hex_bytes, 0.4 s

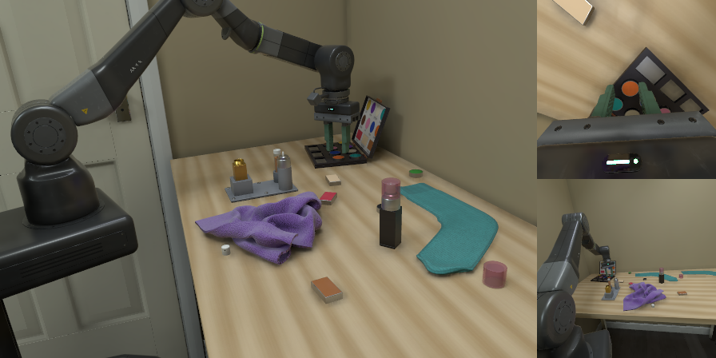R 156 342 1156, 0 100 0, -76 0 65, 38. Base. Camera 391, -3 34 94, 100 8 0

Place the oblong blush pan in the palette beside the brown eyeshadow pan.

BD260274F7FE7F96E0A84800800800
